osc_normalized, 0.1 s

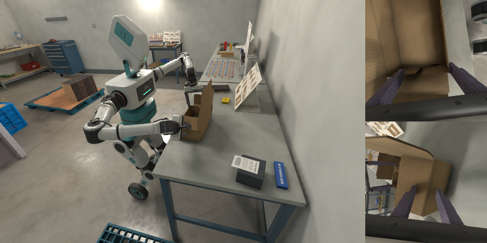R 482 -157 102, 4 79 -61, 8 -61 -79, 50. L 454 151 78, 20 -13 -97, -98 -2 -20, 111. Base. Camera 783 -888 699, -33 76 -57, 93 36 -6

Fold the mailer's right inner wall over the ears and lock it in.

[0.000, 0.000, 0.000, 0.000, 0.000, 0.000, -0.16, 0.000, 0.000, 0.000, 0.000, 0.000, 0.000, -0.72, 0.000, 0.000, 0.000]
